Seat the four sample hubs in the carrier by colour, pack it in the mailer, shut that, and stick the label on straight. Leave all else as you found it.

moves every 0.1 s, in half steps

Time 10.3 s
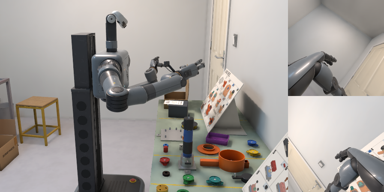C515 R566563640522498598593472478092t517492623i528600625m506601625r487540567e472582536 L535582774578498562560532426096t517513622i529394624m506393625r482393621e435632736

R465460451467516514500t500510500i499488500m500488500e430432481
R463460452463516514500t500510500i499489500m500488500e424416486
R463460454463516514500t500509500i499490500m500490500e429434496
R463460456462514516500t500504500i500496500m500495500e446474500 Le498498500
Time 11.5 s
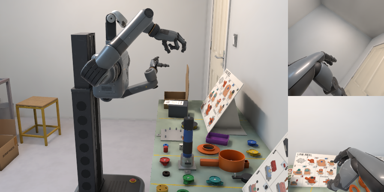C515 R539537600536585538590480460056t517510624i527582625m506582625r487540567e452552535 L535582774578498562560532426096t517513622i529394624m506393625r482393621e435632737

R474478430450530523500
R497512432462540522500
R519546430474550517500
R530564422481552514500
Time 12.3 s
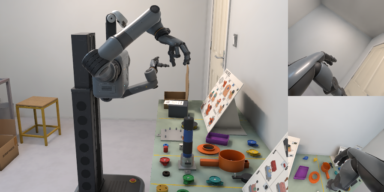C515 R542549564521597488566477429056t517510624i527583625m506583625r487540567e453547537 L535583774578498562560532426096t517513622i529394623m506393625r482393621e435632736

R508506385490496497500e478576484
R508502385490496497500e479566490
R508500387490496497500
R506502389490496497500
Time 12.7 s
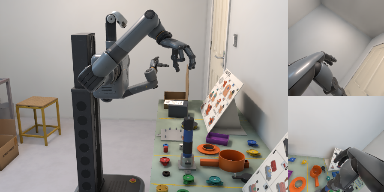C515 R544549540523596482568471433056t517510624i527583625m506583625r487540567e449561534 L535582774578498562560532426096t517513622i529394623m506393625r482393621e436632737

R507502393490496497500
R506516421492498497500
R502532460494498499500
R501530486
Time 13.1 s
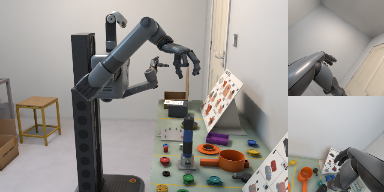C515 R545553522525594477569466436056t517510624i527583625m506583625r487540567e446569534 L535582774578498562560532426096t517513622i529394623m506393625r482393621e436632737

hold
hold
hold
B500500502
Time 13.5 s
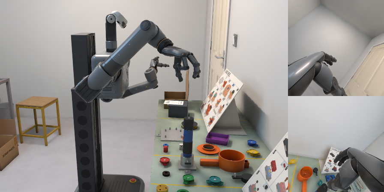C515 R545554522525594477569466437056t517510624i527583625m506583625r487540567e445571534 L535582774578498562560532426096t517513622i529394624m506393625r482393621e436632737

B501500513
B503500530
R504500504 L500500502 B505500549
L500502504 B507500561
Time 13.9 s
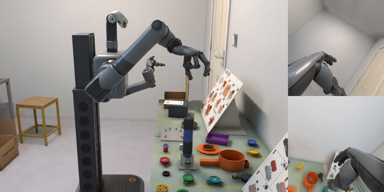C515 R560554533528594479575466444056t517510624i527583625m506583625r487540567e456571535 L525582782572498570567532433096t517513622i529394624m506393625r482393621e431632736

B508500567
L498500502 B507500566
B506500558
B505500545
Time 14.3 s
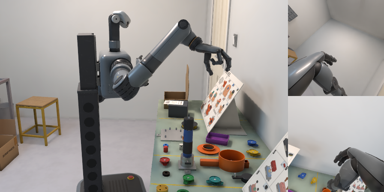C515 R585554557531594485584466458056t517510624i527583625m506583625r487540567e483570540 L505582796558498582578532446096t517513622i529394623m506393625r482393621e420632732

B503500528
L502500498
R496500496 L502498498
hold
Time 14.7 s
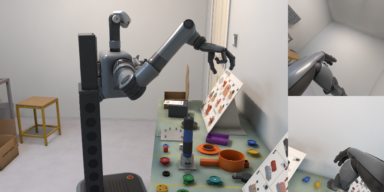C515 R588554561531594486586466461056t517510624i527583625m506583625r487540567e490570542 L501582798555498583580532448096t517513622i529394623m506393625r482393621e418632731

hold
L502502500
hold
hold
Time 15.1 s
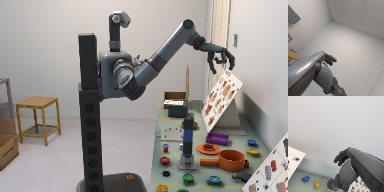C515 R588554561531594486585466461056t517510624i527583625m506583625r487540567e490571542 L501582797555498583579532448096t517513622i529394623m506393625r482393621e418632731

R498512522504494500500i500499500m500499500
R499524548510488499500t500506500i499494500m500493500
R499536570516484500500t500511500i499488500m500488500
R499544585520480500500t500511500i499489500m500489500
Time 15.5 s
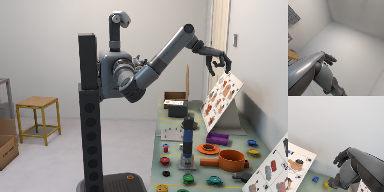C515 R588559570532595494588468465045t517515624i526577625m506577625r487540567e490573542 L501582797555498583579532448096t517513622i529394623m506393625r482393621e418632731

R498548593520478500500t500505500i499494500m500495500
R500548595520476500500t500503500i500497500m500497500
R502544596522476500500t500501499i500498499
R506538598522478500500t500508498i500495499m500495499r500500498
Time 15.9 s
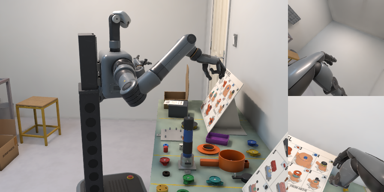C515 R588570594531594516593472477031t517522623i526569624m506570625r487540567e491578542 L501582797555498583579532448096t517513622i529394623m506393625r482393621e418632731

R511532601512482499500t500502500i500500499m500499500r500501500
R513526605504484500500i500501500m500501500r500500501
R516518609496488498500i500502501r500500501
R517510605494490499500
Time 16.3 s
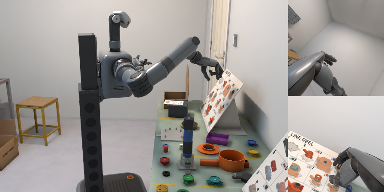C515 R591575617530593520595473487030t517524624i526570625m506570625r487540567e498568544 L501582797555498583579532448096t517513622i529394623m506393625r482393621e418632731

R514506575494494499500
R511502545496496498500e516420520
R507500529498498498500e514448517 L500498498
R508498521 L502498498
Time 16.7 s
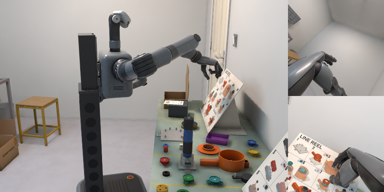C515 R593576627530594518595472490030t517524624i526570625m506570625r487540567e502549548 L501582797555498583579532448096t517513622i529394623m506393625r482393621e418632731

R509498523
R509500529498498500500
R510502537496496498500 L498500500
R515502563494496499500 L498500500
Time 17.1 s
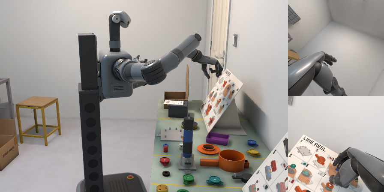C515 R595576634530594517595471493030t517524624i526570625m506570625r487540567e512557550 L501582797555498583579532448096t517513622i529394623m506393625r482393621e418632731

R520502592492494499500
R524502610490492499500
R524504610490492499500
R522502608492492497500
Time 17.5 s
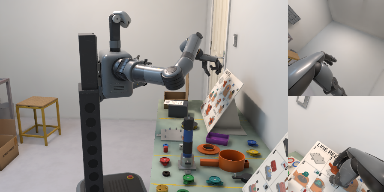C515 R600577656529595512596471500030t517524624i526570625m506570625r487540567e535566566 L501582798555498583579532448096t517513622i529394623m506393625r482393621e418632731

R521502606492492497500
R521502606492492499500
R523504606492492499500e551506597
R525506606492492497500e541504600 L502500500e502502502
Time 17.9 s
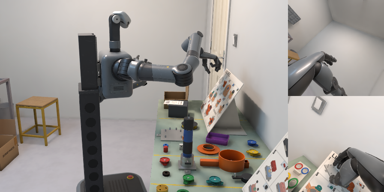C515 R604577676529595507595470507030t517524624i526570625m506570625r487540567e549567587 L501582797555498583579532448096t517513622i529394623m506393625r482393621e418633731

R525512602492492499500e531496597
R528524596494494501500e522498588 Le498496500
R535546585496496504500e514510579
R541568564506500515500e507524562
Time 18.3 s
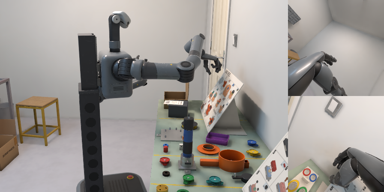C515 R611585699526596503596473513030t517524624i526570625m506570625r487540567e554567607 L501583797555498583580532448096t517513622i529394623m506393625r482393621e419633731

R547584543515506527500e501536550
R547596521519510530500e496548535
R543602507517510528500
R537598504515508525500
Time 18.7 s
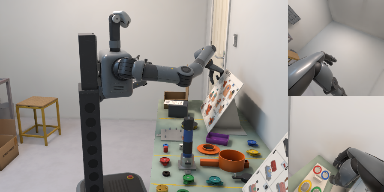C515 R619602704508599511599491506030t517524624i526570625m506570625r487540567e554575617 L502582797555498583579532448096t517513622i529394623m506393625r482393621e418632731

R530592503512506519500 L498502502
R518576502509504511500 L498500502
R508558497
R500530498
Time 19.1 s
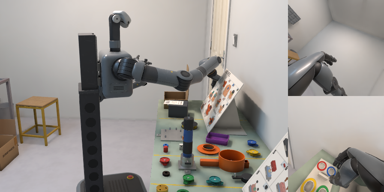C515 R623619705499598517600500503030t517524624i526570625m506570625r487540567e552581619 L501582798555498583579532448096t517513622i529394623m506393625r482393621e418632731

R500510498
R500500500
hold
R500502500t500504500i500496500m500497500
R499514506t500504499i500498499m500499499
